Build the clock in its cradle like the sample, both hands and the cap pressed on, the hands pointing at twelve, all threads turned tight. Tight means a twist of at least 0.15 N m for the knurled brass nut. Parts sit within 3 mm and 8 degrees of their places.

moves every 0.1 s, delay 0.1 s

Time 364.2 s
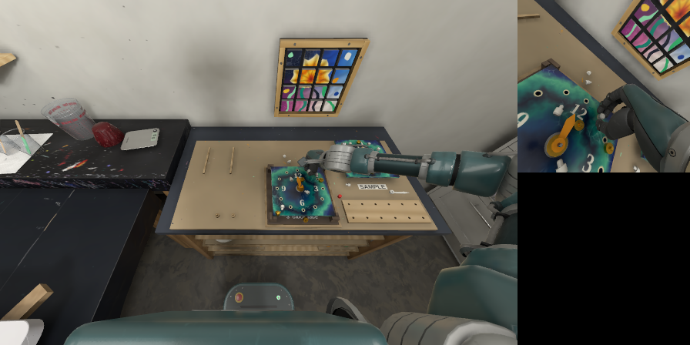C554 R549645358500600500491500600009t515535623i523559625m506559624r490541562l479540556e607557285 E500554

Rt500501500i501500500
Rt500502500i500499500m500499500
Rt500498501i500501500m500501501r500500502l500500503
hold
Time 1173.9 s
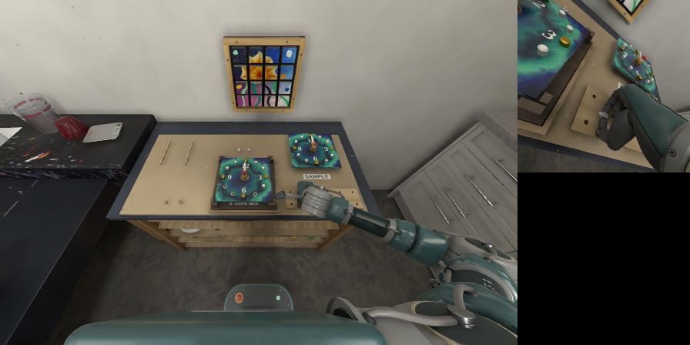C554 R538661334500600500514500599001t517534606i519557607m506544571r490540563l479540557e605600265 E500554

Rm500500497r500500497l500500498
R499498499m500500497l500500498
R499496499m500500497r500501497l500501498
R499494499
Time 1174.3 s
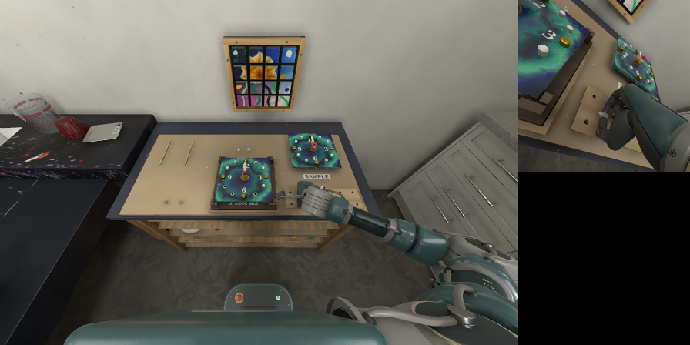C554 R538661334500600500514500599001t518535606i518557607m506544567r490540559l479540554e605600265 E500554

R499492499m500501497l500501498
R499488499r499501499
R499485500
R499483500
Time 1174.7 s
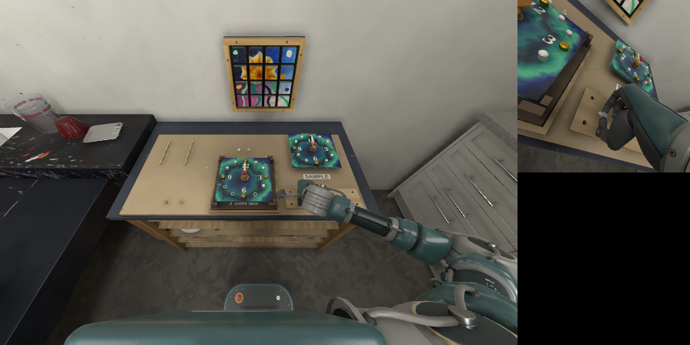C554 R538657334500600500514500599001t518535606i518557608m507545563r490541557l478541551e605598265 E500554

R499481499r500502499
R499482499
R499485499
R499492499
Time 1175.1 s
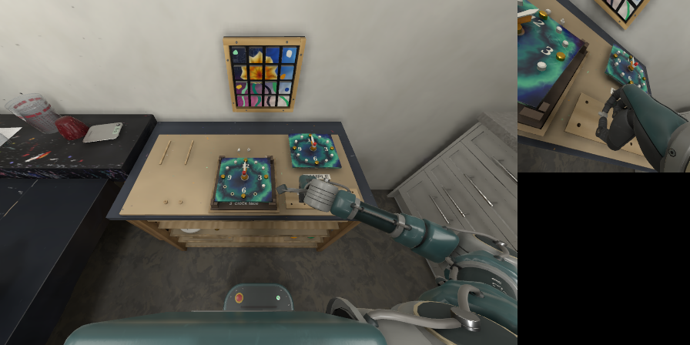C554 R538651334500600500514500599001t518535606i518557608m507545563r490543556l478541551e606597266 E500554

hold
R499499499
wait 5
R500500500
hold
